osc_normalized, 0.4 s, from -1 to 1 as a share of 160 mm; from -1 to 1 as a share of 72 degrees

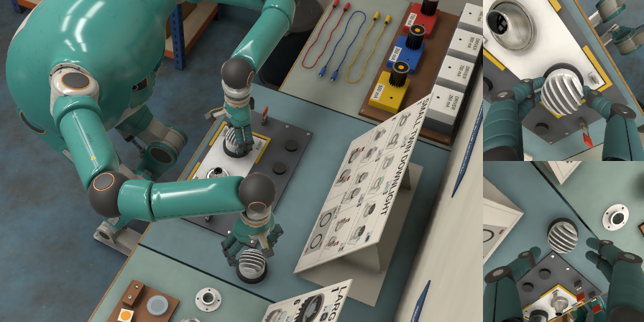R 621 -354 79, -2 0 -100, -65 -76 1, 70, tips 0 -44 146, 12 43 147, -12 43 147. L 446 -61 41, 1 0 -100, -74 68 -1, 49, tips 0 33 145, 12 -34 146, -12 -33 146. Base. Camera 878 -997 1347, -24 54 -81, 90 43 2

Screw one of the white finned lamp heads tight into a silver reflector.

[0.000, 0.000, 0.000, 0.000, 0.000, 0.000, -0.11, 0.000, 0.000, 0.000, 0.000, 0.000, 0.000, 0.000, 0.000, 0.000, 0.003, 0.003, -0.002, 0.000, 0.001, -0.233, 0.46, 0.000, 0.000, 0.000, 0.000, 0.000, 0.000, 0.000, 0.000, 0.000, 0.000, 0.000, 0.000]
